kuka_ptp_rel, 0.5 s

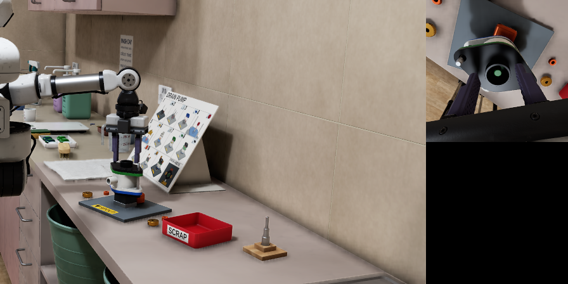R joints -86 109 75 106 67 98 -75, 635 215 1062, 1 0 -100, 77 -63 1, 51. Torso joints 615. Base. Camera -60 -1390 1434, 51 84 -18, 86 -51 6

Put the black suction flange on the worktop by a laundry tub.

PTP_REL {A1 -0.09, A2 -0.49, A3 0.68, A4 0.68, A5 0.60, A6 -0.67, A7 -0.21}
GRIP(0.0)
